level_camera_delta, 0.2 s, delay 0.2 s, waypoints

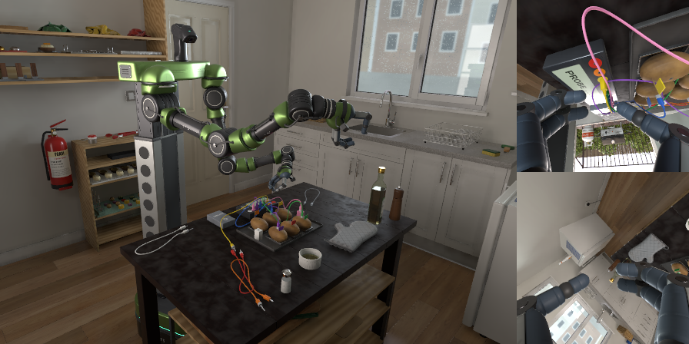R 331 246 1088, 68 69 26, -73 67 14, 34, tips 0 -26 129, 12 24 131, -12 25 131. L 98 686 1711, -49 79 -37, 42 -16 -89, 36, tips 0 26 129, 12 -29 131, -12 -25 131. Base. Camera 1549, 1 32 95, 100 -2 0

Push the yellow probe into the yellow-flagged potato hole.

R500500500500500500501t500500500i500500500m500501500 L510450480501517477498t500501501i500504500m500499500 B500500500
